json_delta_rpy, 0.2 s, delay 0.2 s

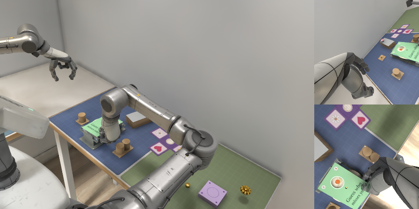R 498 118 889, 13 77 -62, -13 -60 -79, 6, tips 17 40 135, 26 61 136, 7 63 136, -11 44 65. L 575 409 1018, 0 0 -100, -88 48 0, 47, tips 13 -19 134, 26 -82 135, 7 -82 135, -11 -44 71. Base. Camera -104 -460 1614, 72 40 -57, 52 -85 7

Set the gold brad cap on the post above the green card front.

{"right": {"position": {"x": 0.0, "y": -2.0, "z": 0.1}}}
